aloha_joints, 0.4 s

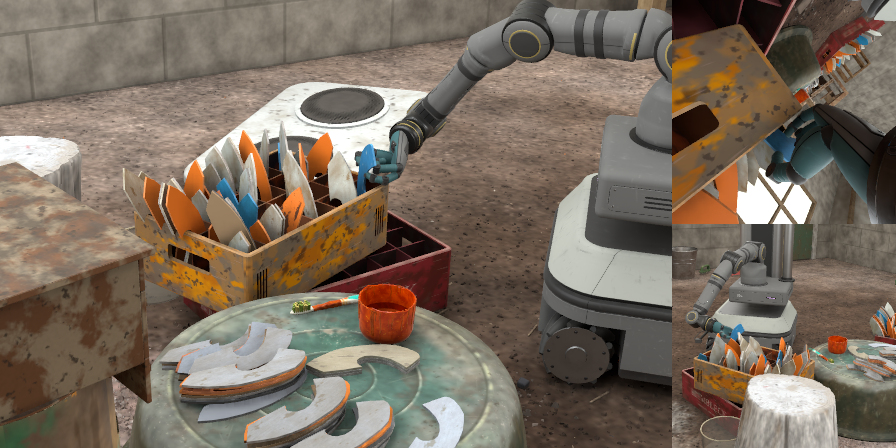R joints 9 85 -19 59 100 96 118, 593 30 273, 78 62 -2, -61 76 -22, 15, tips 14 21 91, 15 58 92, 5 38 53. Torso joints 21. Camera 193 1792 1025, 22 -88 -43, -97 -25 2
[0.156, 1.485, -0.334, 1.037, 1.738, 1.670, 2.058, 0.18, 0.014, 0.021, 0.091, 0.015, 0.058, 0.092, 0.005, 0.038, 0.053, 0.021]

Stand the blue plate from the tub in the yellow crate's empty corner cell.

[0.156, 1.484, -0.334, 1.038, 1.738, 1.670, 2.058, 0.29, 0.012, 0.013, 0.092, 0.013, 0.065, 0.092, 0.005, 0.038, 0.054, 0.021]
